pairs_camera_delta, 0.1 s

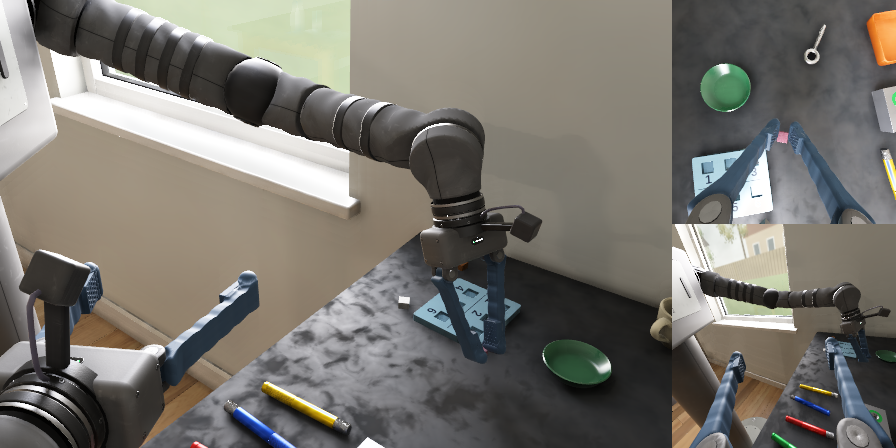R -141 54 507, 15 -37 92, 99 4 -15, 124. L 185 153 761, 21 96 16, -85 26 -45, 15. Camera 553, 0 -87 -49

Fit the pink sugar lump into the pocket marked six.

R: position x=+0 y=+0 z=+0 | L: position x=-16 y=-32 z=+52 rotation rx=+0.0 ry=-9.7 rz=-4.8 grip=-4
